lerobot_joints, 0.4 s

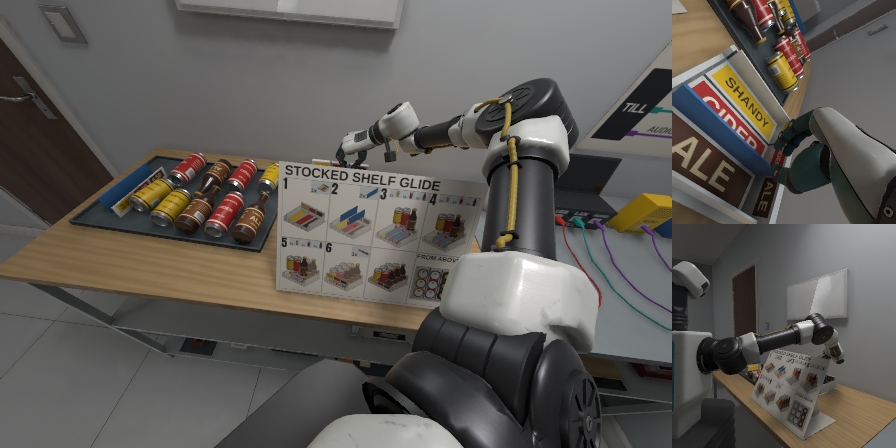R joints -41 118 68 12 37 60, 562 -537 101, 31 -19 -93, 68 73 8, 17, tips 15 31 124, 24 63 125, 6 63 125, -10 40 64, -22 39 58. Torso joints 278. Base. Head -40 43. Camera 98 -59 516, 50 -47 -73, -64 -77 6
{"j1.pos": -41.0, "j2.pos": 117.7, "j3.pos": 68.5, "j4.pos": 12.0, "j5.pos": 36.8, "j6.pos": 60.4, "grip.pos": 18, "thumb_x.pos": 14.9, "thumb_y.pos": 30.8, "thumb_z.pos": 124.2, "index_x.pos": 24.0, "index_y.pos": 62.8, "index_z.pos": 125.3, "middle_x.pos": 6.2, "middle_y.pos": 62.7, "middle_z.pos": 125.3, "ring_x.pos": -9.7, "ring_y.pos": 40.5, "ring_z.pos": 63.8, "little_x.pos": -21.5, "little_y.pos": 38.9, "little_z.pos": 57.9, "t1.pos": 277.9, "forward.pos": 0.0, "left.pos": 0.0, "turn_left.pos": 0.0, "pan.pos": -40.0, "tilt.pos": 42.9}

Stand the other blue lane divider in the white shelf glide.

{"j1.pos": -40.9, "j2.pos": 117.7, "j3.pos": 68.3, "j4.pos": 11.5, "j5.pos": 37.2, "j6.pos": 60.9, "grip.pos": 18, "thumb_x.pos": 14.9, "thumb_y.pos": 31.0, "thumb_z.pos": 124.2, "index_x.pos": 24.0, "index_y.pos": 62.7, "index_z.pos": 125.3, "middle_x.pos": 6.3, "middle_y.pos": 63.4, "middle_z.pos": 125.1, "ring_x.pos": -9.7, "ring_y.pos": 40.5, "ring_z.pos": 65.8, "little_x.pos": -21.5, "little_y.pos": 38.9, "little_z.pos": 59.1, "t1.pos": 277.8, "forward.pos": 0.0, "left.pos": 0.1, "turn_left.pos": 0.0, "pan.pos": -39.9, "tilt.pos": 42.9}
